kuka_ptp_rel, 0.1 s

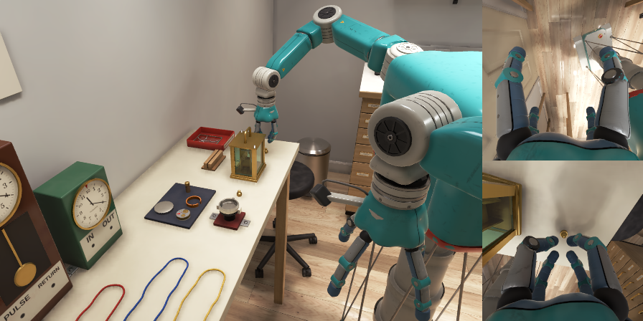R joints 89 84 -107 110 -83 61 -2, 410 -406 62, 0 0 -100, -76 -65 0, 22, tips 0 -18 123, 18 0 123, 0 18 123, -18 0 123. L joints 81 98 -61 135 -67 91 -9, 299 340 234, 0 0 -100, 40 -91 0, 126, tips 0 73 123, 73 0 123, 0 -73 123, -73 0 123. Torso joints 505. Base. Camera 473 663 604, 2 -86 -51, -100 -1 -3

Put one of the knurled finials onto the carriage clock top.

R: PTP_REL {A1 -0.59, A2 -0.36, A3 -0.10, A4 -0.26, A5 -0.21, A6 -0.53, A7 -1.81}
R: GRIP(21.8)
